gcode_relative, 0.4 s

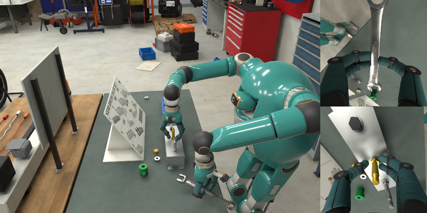R 487 0 81, 0 1 -100, -86 51 1, 22, tips 0 -20 146, 12 19 146, -12 19 146. L 461 375 103, -11 -9 -99, 79 59 -14, 12, tips 0 17 130, 12 -13 131, -12 -12 131. Base. Camera 732 1007 830, -16 -86 -49, -98 20 -4

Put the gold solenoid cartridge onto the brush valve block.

T1 G91 G1 X0.5 Y1.5 Z-0.3 A-0.1 B-0.4 C48.2 S21.6
T2 G91 G1 X0.0 Y0.0 Z0.0 A0.0 B0.0 C0.0 S0.0
